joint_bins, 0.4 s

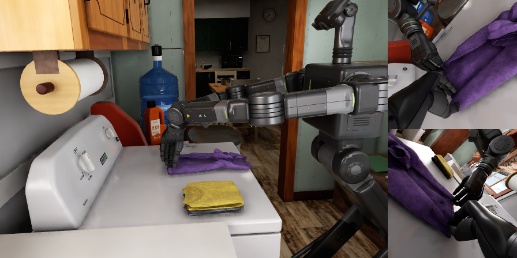R joints 77 23 -85 43 135 -57 -93, 638 -106 919, 24 25 -94, 2 97 26, 0, tips 15 40 125, 21 51 126, 6 49 126, -13 47 122, -28 49 109. L joints 87 6 -95 43 104 -59 -53, 624 15 932, 15 23 -96, -14 97 21, 23, tips 15 -28 125, 21 -66 126, 4 -66 125, -12 -66 122, -27 -69 109. Torso joints 330. Base. Camera 593 1048 1353, -5 -96 -26, -100 5 -2

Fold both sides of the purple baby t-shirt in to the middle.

128 127 128 126 128 127 127 0 128 128 128 128 128 128 128 128 128 128 128 128 128 128 128 126 127 128 125 127 129 127 62 128 128 128 128 128 128 128 128 128 128 128 128 128 128 128 128 128 128 128
